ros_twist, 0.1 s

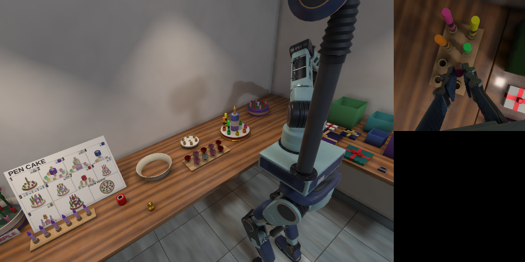R 302 -638 114, 15 -28 -95, -87 -50 1, 15. Base. Camera -317 709 773, 73 -44 -53, -57 -82 -11

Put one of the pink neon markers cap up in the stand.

twist: {linear: {x: 0.040, y: 0.070, z: 0.111}, angular: {x: 0.00, y: 0.00, z: 0.09}}
gripper: {position: 0.006}
cmd_vel: {linear: {x: 0.000, y: 0.000}, angular: {z: 0.00}}
